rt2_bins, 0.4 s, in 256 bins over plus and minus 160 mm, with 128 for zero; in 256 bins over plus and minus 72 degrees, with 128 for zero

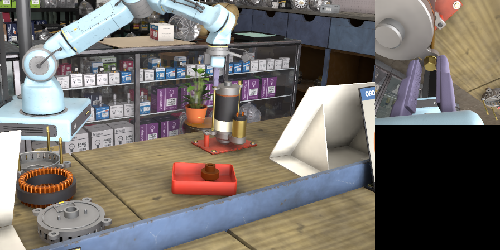R 670 -130 225, -1 0 -100, 7 -100 0, 21. Base. Camera 615 -1601 527, -2 96 -29, 100 3 3

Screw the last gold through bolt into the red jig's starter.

0 132 127 128 127 128 179 170 128 128 128
